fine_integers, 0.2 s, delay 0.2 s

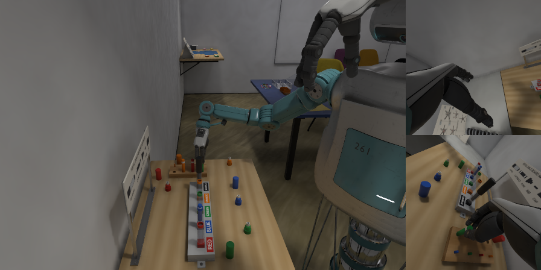R 327 -578 886, 0 0 -100, 78 62 0, 8, tips 15 33 125, 25 56 126, 6 56 126. L 472 28 1383, 0 0 -100, -100 0 0, 96, tips 15 12 123, 21 -106 124, 4 -106 125. Base. Camera 834 252 1465, -48 -77 -43, -85 53 -1
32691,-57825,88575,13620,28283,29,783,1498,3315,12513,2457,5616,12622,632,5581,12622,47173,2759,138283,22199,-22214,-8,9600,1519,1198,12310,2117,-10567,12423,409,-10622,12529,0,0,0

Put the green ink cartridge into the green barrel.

32681,-57841,89044,13627,28286,22,0,1600,4140,12309,2341,5310,12508,633,5274,12470,47181,2749,138278,22200,-22213,-10,9600,1519,1198,12310,2117,-10567,12423,409,-10622,12529,-18,-14,-4
